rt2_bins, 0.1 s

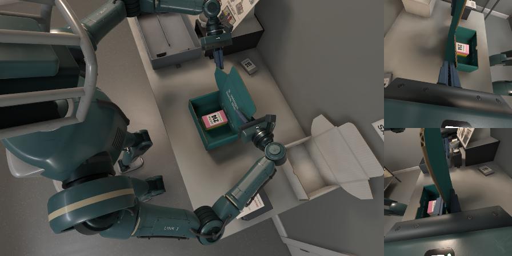R 554 -51 970, -5 92 -39, 100 5 1, 10. L 556 159 974, -2 -76 -65, -100 2 1, 3. Base. Camera 224 -282 1682, 18 30 -94, 94 -34 7

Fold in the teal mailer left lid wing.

0 128 128 128 128 128 128 242 120 121 128 128 128 128 240 128 128 128
